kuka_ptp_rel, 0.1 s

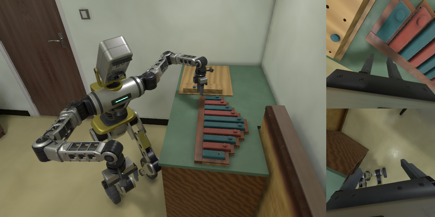R joints 101 42 -91 84 -82 97 -137, 502 -229 899, 0 0 -100, 0 -100 0, 110. L joints 85 123 -75 119 -82 98 64, 188 520 878, 1 0 -100, 93 -37 1, 37. Torso joints 268. Base. Camera 1030 -365 1652, -66 45 -60, 61 79 -7

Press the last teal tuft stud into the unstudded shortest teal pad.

R: PTP_REL {A1 0.05, A2 0.00, A3 0.02, A4 -0.03, A5 0.04, A6 0.06, A7 -0.02}
L: PTP_REL {A1 -0.09, A2 3.52, A3 -0.12, A4 -1.10, A5 -0.02, A6 -0.03, A7 -4.60}
